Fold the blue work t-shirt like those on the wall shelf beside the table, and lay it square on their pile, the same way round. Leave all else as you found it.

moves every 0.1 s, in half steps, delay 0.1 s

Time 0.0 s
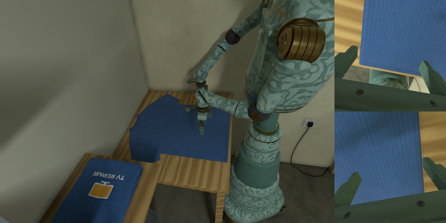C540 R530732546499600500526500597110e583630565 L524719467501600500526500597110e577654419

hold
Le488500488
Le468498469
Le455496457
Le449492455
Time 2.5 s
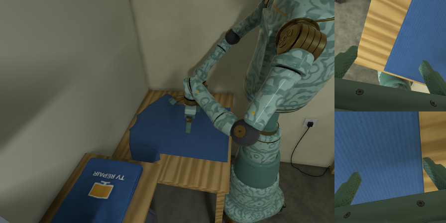C540 R530732546499600500526500597110e583630565 L501677435485599502512500599110e546635374

L463440443500494506500
L465442443500496504500
L465442445500496502500
L465444445500496502500
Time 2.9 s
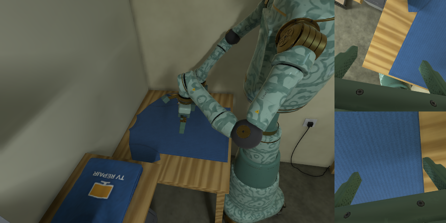C540 R530732546499600500526500597110e583630565 L492663421481598502507500600110e543624363

L465444443500496504500
L465446441e498468472
L465446441500498504500
L465450443500496504500
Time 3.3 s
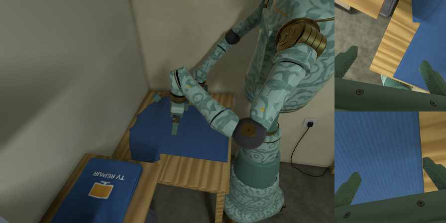C540 R530732546499600500526500597110e583630565 L486653411479598502506500600110e543618358

L465450445
L465450445500496502500
L469454445500496504500
L471456448
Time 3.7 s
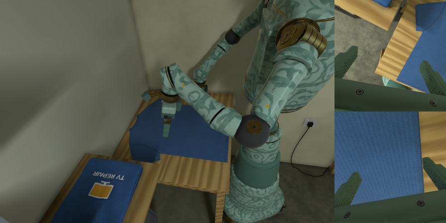C540 R530732546499600500526500597110e583630565 L478643399477597501503499600110e542611353

L471456448500498502500e496480492
L469458449500498502500
L471462454498496504500
L475464458
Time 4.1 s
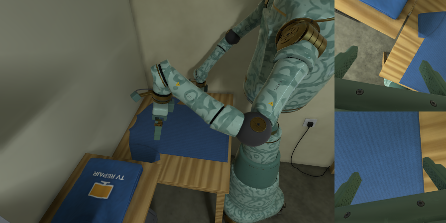C540 R530732546499600500526500597110e583630565 L471633387475597501501500600110e541605351

L484476472500498502500
R502498500
hold
hold
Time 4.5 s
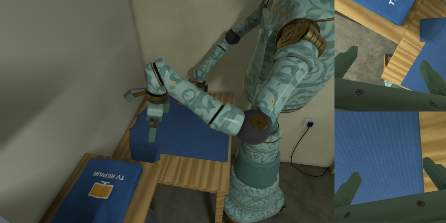C540 R530731546499600500526500597110e583630565 L469630383474597500500500600110e541604350

hold
hold
R498478486500500500497 L500504514500502502497
R496454472500500498500 L502508528500504504495
